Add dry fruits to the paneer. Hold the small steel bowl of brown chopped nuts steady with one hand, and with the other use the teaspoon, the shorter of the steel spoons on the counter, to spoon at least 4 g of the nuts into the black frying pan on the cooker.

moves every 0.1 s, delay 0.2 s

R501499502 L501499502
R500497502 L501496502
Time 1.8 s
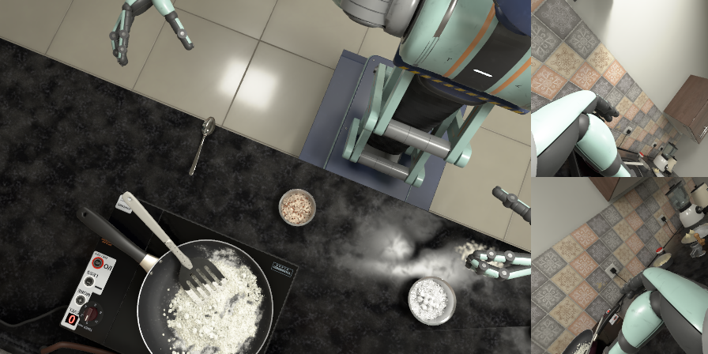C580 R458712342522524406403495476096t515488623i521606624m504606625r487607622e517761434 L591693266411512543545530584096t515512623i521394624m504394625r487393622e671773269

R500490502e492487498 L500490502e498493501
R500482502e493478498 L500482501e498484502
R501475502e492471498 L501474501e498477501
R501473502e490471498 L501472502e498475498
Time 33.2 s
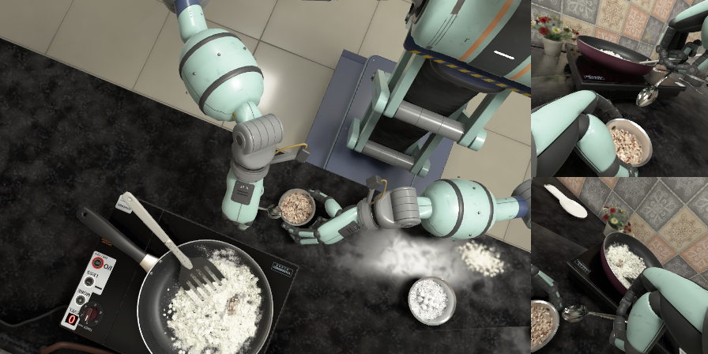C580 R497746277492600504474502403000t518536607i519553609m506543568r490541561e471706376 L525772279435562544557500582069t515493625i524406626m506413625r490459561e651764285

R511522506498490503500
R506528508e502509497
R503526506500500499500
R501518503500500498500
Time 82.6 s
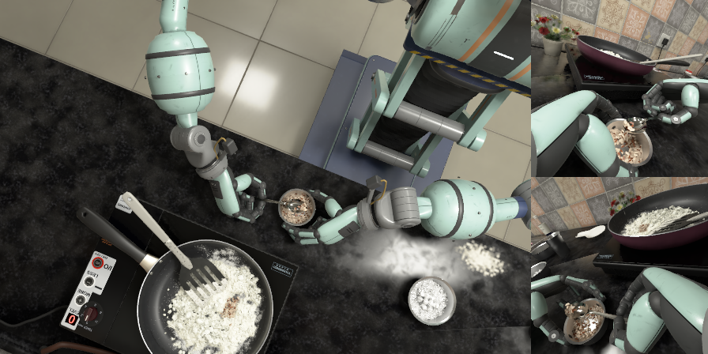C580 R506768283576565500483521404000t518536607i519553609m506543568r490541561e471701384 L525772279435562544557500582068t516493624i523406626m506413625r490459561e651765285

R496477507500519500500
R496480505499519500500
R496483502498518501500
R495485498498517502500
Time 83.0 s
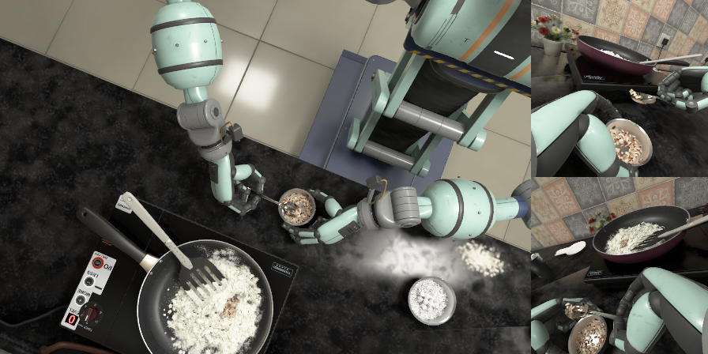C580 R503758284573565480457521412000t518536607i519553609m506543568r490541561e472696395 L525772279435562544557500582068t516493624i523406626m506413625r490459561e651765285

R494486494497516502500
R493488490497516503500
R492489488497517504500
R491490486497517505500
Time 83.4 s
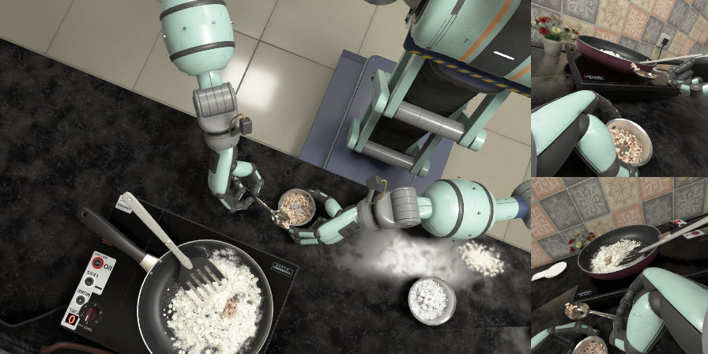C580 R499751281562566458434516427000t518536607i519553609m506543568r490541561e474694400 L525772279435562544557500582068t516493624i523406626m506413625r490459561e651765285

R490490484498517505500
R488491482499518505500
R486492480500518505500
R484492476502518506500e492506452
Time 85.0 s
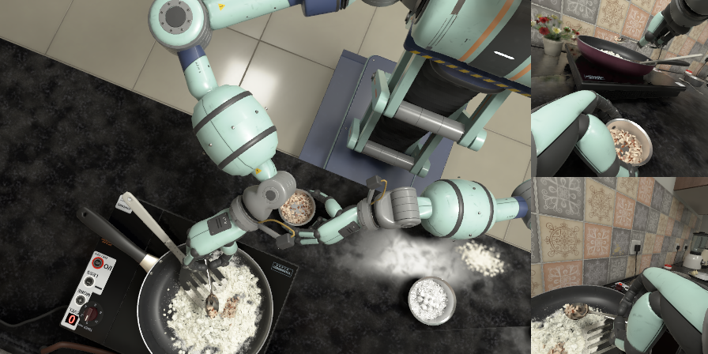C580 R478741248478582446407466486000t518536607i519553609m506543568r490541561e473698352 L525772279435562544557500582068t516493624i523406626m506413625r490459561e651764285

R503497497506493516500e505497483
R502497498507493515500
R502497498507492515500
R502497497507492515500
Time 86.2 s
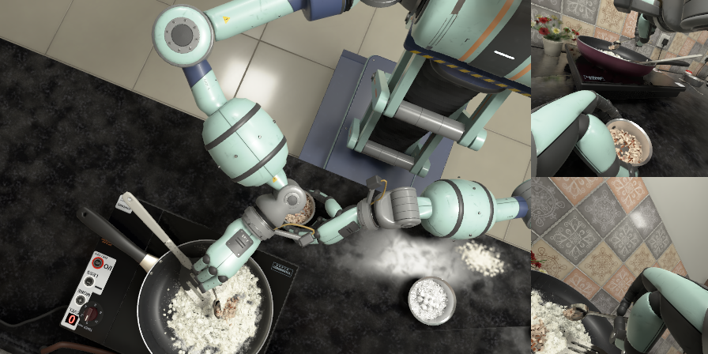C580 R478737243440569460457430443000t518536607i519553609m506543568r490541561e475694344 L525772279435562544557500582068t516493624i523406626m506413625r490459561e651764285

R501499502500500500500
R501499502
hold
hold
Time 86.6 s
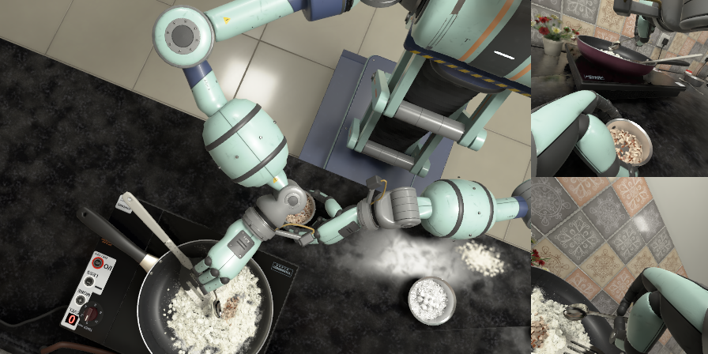C580 R478737243439569460458430442000t518536607i519553609m506543568r490541561e475694344 L525772279435562544557500582068t516493624i523406626m506413625r490459561e651764285

hold
hold
R500492504497502493500
R500485508495504485500
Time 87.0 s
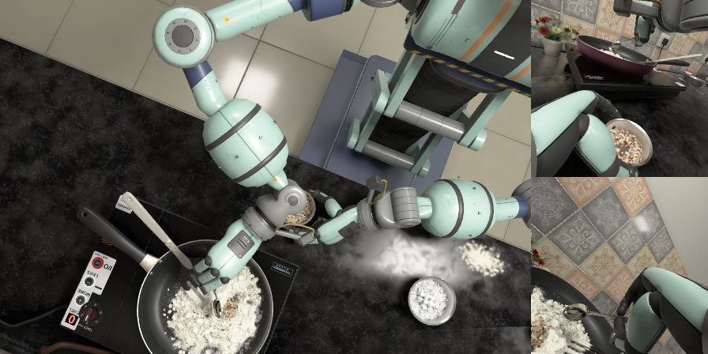C580 R478737243440569460458430442000t518536607i519553609m506543568r490541561e475694344 L525772279435562544557500582068t516493624i523406626m506413625r490459561e651764285

R501484513495504482500e497494508
R504487517496503482500e496494510
R506491522499502482500e495496515
R509495527502500482500e495497520 Le497496495
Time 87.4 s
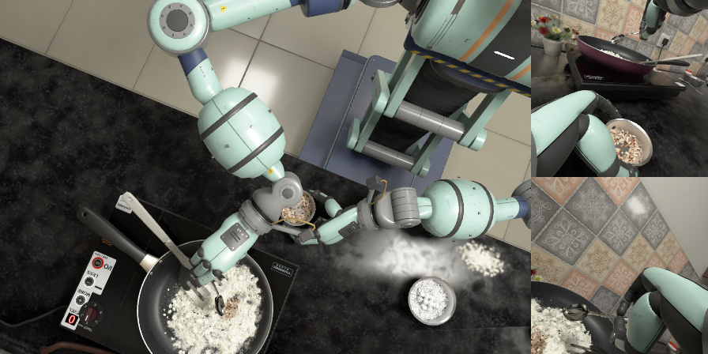C580 R479733246453578458441437449000t518536607i519553609m506543568r490541561e473692348 L525772279435562544557500582068t516493624i523406626m506413625r490459561e651764285

R513498535505497483500e495495526 Le497497495
R518500543509495484500
R519500545511493486500
R519501543513492488500
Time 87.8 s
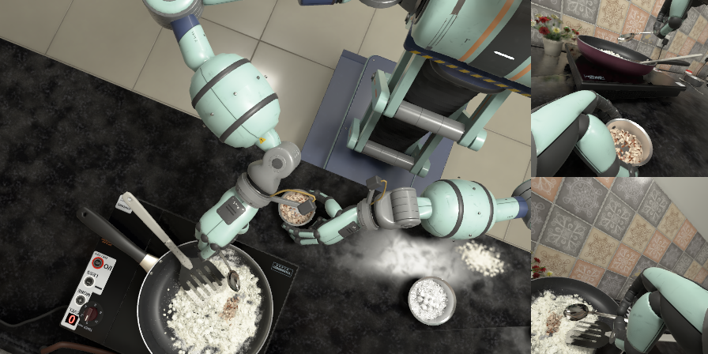C580 R484732259475589462429457445000t518536607i519553609m506543568r490541561e470690361 L525772279435562544557500582068t516493624i523406626m506413625r490459561e651764285

R516504536514492491500
R512506528516492493500
R510512523517493495500
R508518520517493497500
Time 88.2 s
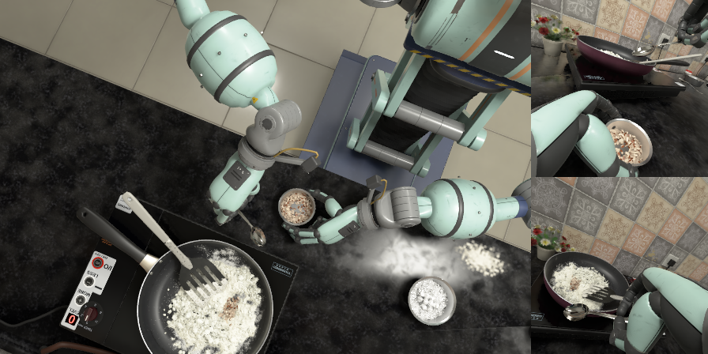C580 R492734276494597478430480431000t518536607i519553609m506543568r490541561e470689376 L525772279435562544557500582068t516493624i523406626m506413625r490459561e651764285

R507525516518492498500
R505527512517493498500e500498477
R503517507510496499500
R501504503
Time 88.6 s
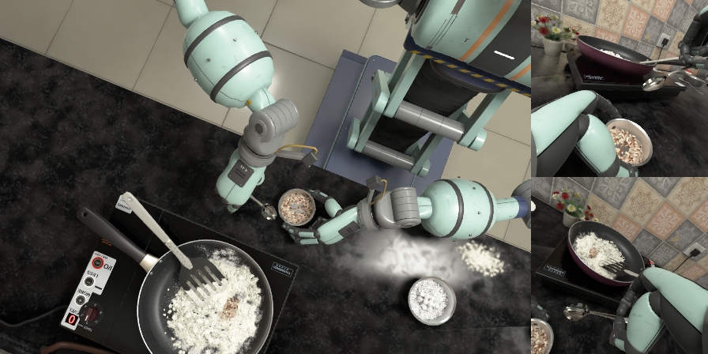C580 R496745285500600507439505421000t518536607i519553609m506543568r490541561e470688375 L525772279435562544557500582068t516493624i523406626m506413625r490459561e651764285

R501500502501500500500
hold
hold
R507500507501507500500
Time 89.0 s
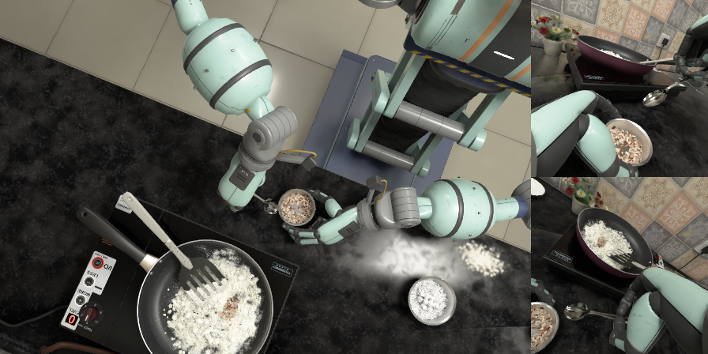C580 R496746285500599510440508420000t518536607i519553609m506543568r490541561e470688375 L525772279435562544557500582068t516493624i523406626m506413625r490459561e651764285

R515500512503514501500
R518501513504516502500
R516502512504516502500
R515504511504516501500
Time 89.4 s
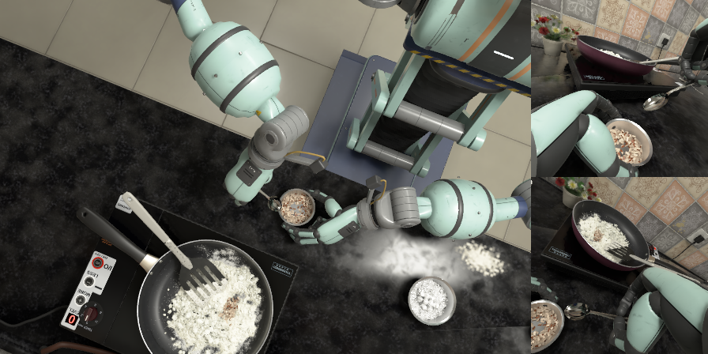C580 R500747288500599513430509429000t518536607i519553609m506543568r490541561e470688371 L525772279435562544557500582068t516493624i523406626m506413625r490459561e651764285

R514505510504516501500
R515509508504515501500
R516513507504513501500
R514521505503508500500
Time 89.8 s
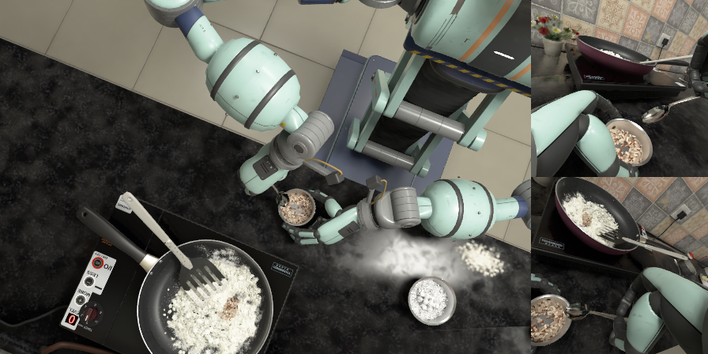C580 R506749293502598518415511449000t518536607i519553609m506543568r490541561e471688361 L525772279435562544557500582068t516493624i523406626m506413625r490459561e651764285

R510527503e504510481
R505524502499500499500
R502517501497500499500
R502511500495500497500
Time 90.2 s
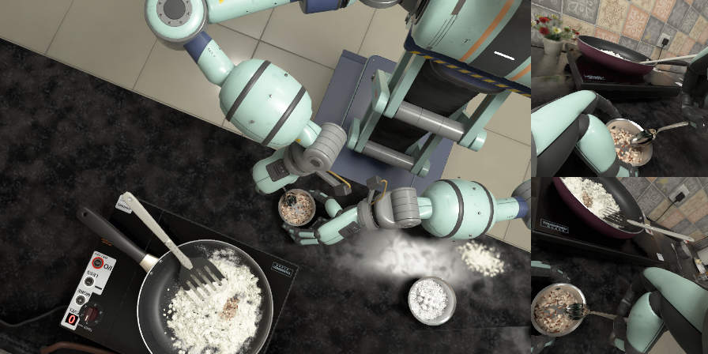C580 R511760294504598520410513457000t518536607i519553609m506543568r490541561e472692352 L525772279435562544557500582068t516493624i523406626m506413625r490459561e651764285

R503507498494500495500
R505504495493500495500
R506502493494500496500
R506501492495500497500
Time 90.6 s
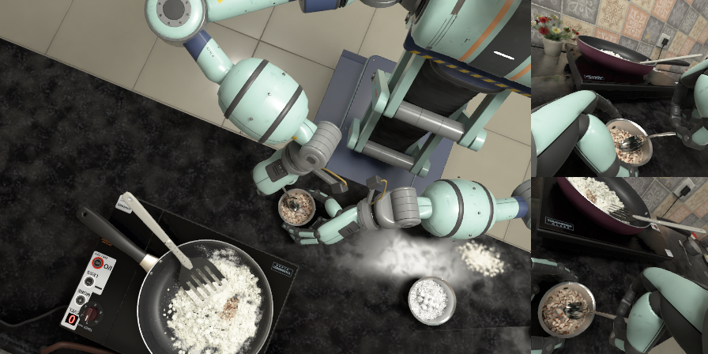C580 R512763293509599514411514457000t518536607i519553609m506543568r490541561e472694354 L525772279435562544557500582068t516493624i523406626m506413625r490459561e651764285

R506502494495500496500
R502506499491500494500
R497508506487500491500
R495509509484500489500
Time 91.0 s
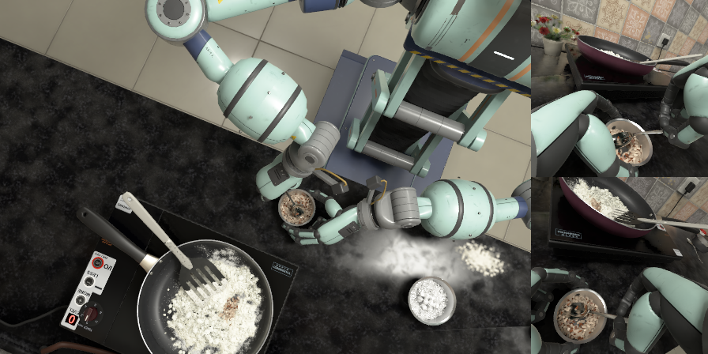C580 R514765289516599503412516455000t518536607i519553609m506543568r490541561e471696358 L525772279435562544557500582068t516493624i523406626m506413625r490459561e651764285

R496509509484500489500
R497508507485501489500
R498505505487501491500
R497499504495500497500
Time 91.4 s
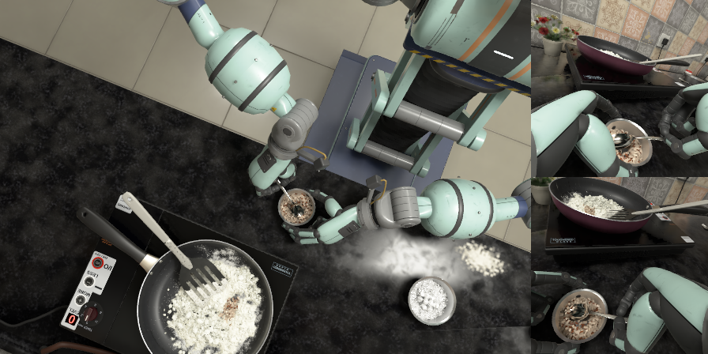C580 R513769291530594484415519451000t518536607i519553609m506543568r490541561e470698373 L525772279435562544557500582068t516493624i523406626m506413625r490459561e651764285

R496493505505500503500
R496490504510500507500
R496491504511499508500e499495471
R496491504511500508500e498492471
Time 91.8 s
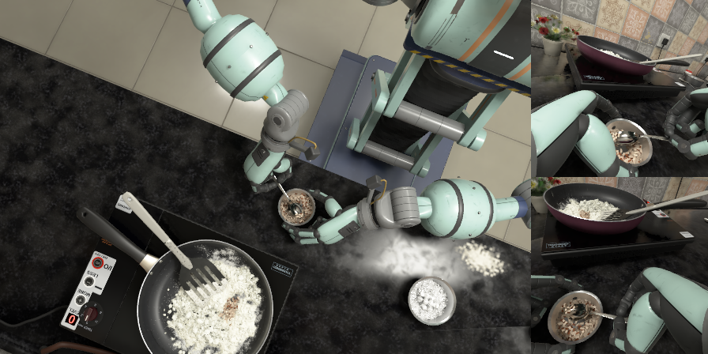C580 R511768292532593481415519451000t518536607i519553609m506543568r490541561e470698381 L525772279435562544557500582068t516493624i523406626m506413625r490459561e651764285

R496491504511500508500e499493470
R499497501509500507500e501500468
R503502497507500505500
R506504494503500502500
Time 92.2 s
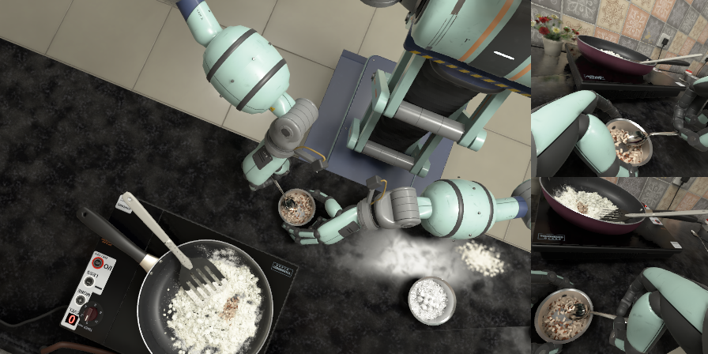C580 R509764294521598496413517454000t518536607i519553609m506543568r490541561e470695373 L525772279435562544557500582068t516493624i523406626m506413625r490459561e651764285

R507504494498500499500
R507503494495500497500
R506503495494500496500
R502506499491500493500
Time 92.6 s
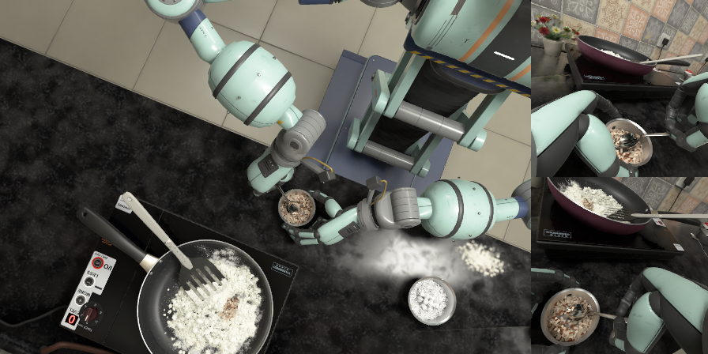C580 R511766291519598498413517454000t518536607i519553609m506543568r490541561e470696365 L525772279435562544557500582068t516493624i523406626m506413625r490459561e651764285

R498509504487500491500
R497507506485500490500
R497503507486500491500
R499496509496500497500
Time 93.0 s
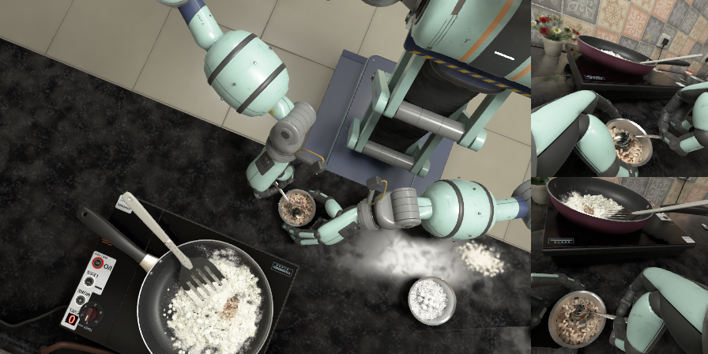C580 R512769290532593481415519451000t518536607i519553609m506543568r490541561e470698377 L525772279435562544557500582068t516493624i523406626m506413625r490459561e651764285

R501491512507500505500
R501488512512500509500
R501490512513500509500
R502495507512500508500
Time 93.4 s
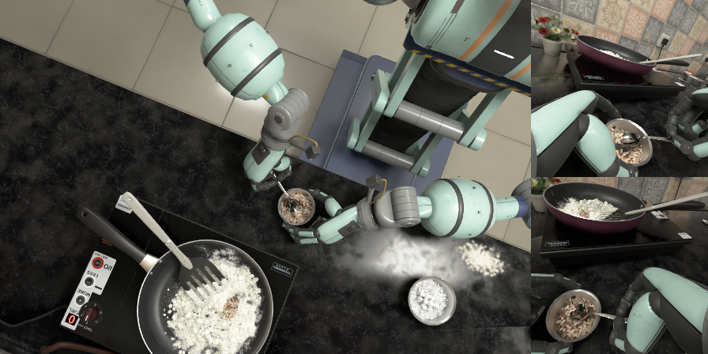C580 R511767294530594483415519451000t518536607i519553609m506543568r490541561e470698381 L525772279435562544557500582068t516493624i523406626m506413625r490459561e651764285

R504501500509500506500e499498463
R505504494503500502500
R506504492498500499500
R507503492496500497500
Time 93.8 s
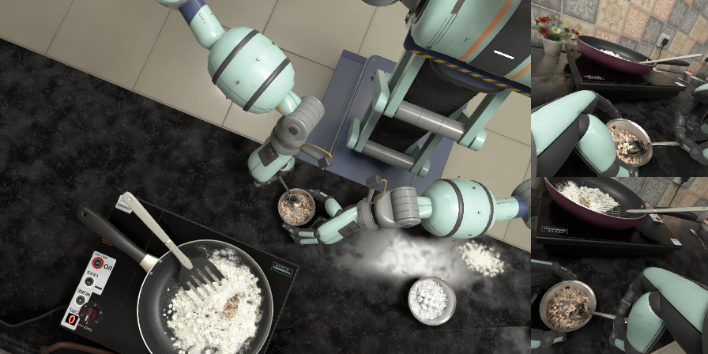C580 R512766295521598497413517454000t518536607i519553609m506543568r490541561e470697371 L525772279435562544557500582068t516493624i523406626m506413625r490459561e651764285

R505502493496500497500
R502505498492500495500
R499508504487500491500
R498506506486500490500
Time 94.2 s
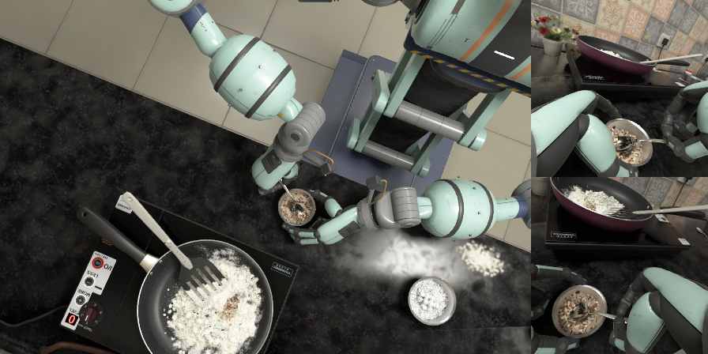C580 R514768291526596489414518453000t518536607i519553609m506543568r490541561e470698370 L525772279435562544557500582068t516493624i523406626m506413625r490459561e651764285

R498501506487500491500
R499500504486500491500
R498500504485500490500
R498500504485500489500
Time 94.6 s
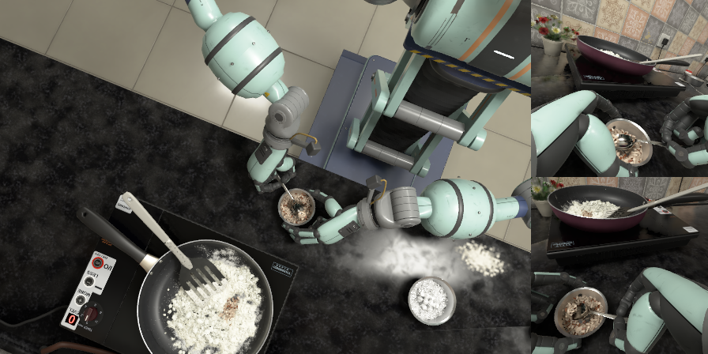C580 R514770292538589473416520449000t518536607i519553609m506543568r490541561e470699382 L525772279435562544557500582068t516493624i523406626m506413625r490459561e651764285

R496499504485501489500
R494498504484501489500
R493498504485500490500
R496499504491499494500
